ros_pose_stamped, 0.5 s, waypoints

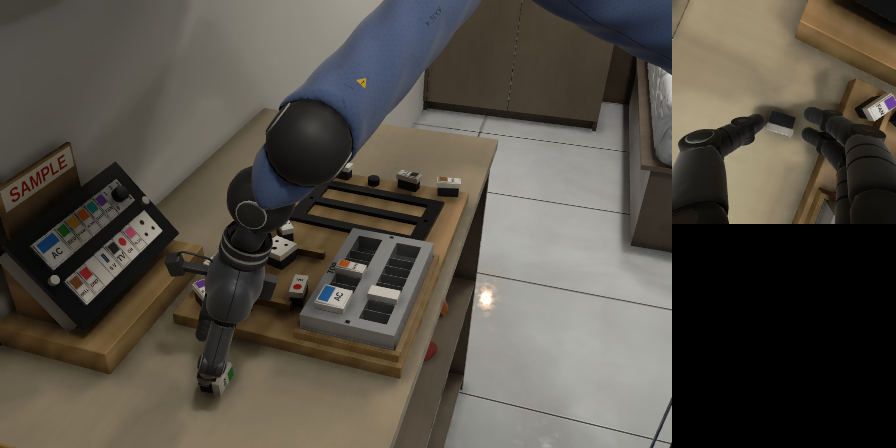R 882 233 60, 34 -2 -94, 17 -98 8, 50, tips 0 -37 176, 15 35 178, -15 36 178. Base. Camera 587 876 697, 16 -83 -54, -98 -18 -1
pose: {position: {x: 0.8823, y: 0.2326, z: 0.0601}, orientation: {x: 0.981, y: 0.093, z: 0.169, w: 0.027}}
gripper: {position: 0.0497}
thumb: {thumb_x: 0.0000, thumb_y: -0.0367, thumb_z: 0.1762}
index: {index_x: 0.0152, index_y: 0.0351, index_z: 0.1777}
middle: {middle_x: -0.0152, middle_y: 0.0358, middle_z: 0.1781}
base: {forward: 0.0000, left: 0.0000, turn_left: 0.000}

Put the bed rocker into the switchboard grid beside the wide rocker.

pose: {position: {x: 0.8686, y: 0.2322, z: 0.0633}, orientation: {x: 0.886, y: 0.079, z: 0.453, w: 0.065}}
thumb: {thumb_x: 0.0000, thumb_y: -0.0369, thumb_z: 0.1762}
index: {index_x: 0.0152, index_y: 0.0355, index_z: 0.1778}
middle: {middle_x: -0.0152, middle_y: 0.0368, middle_z: 0.1783}
base: {forward: -0.0001, left: 0.0002, turn_left: 0.000}
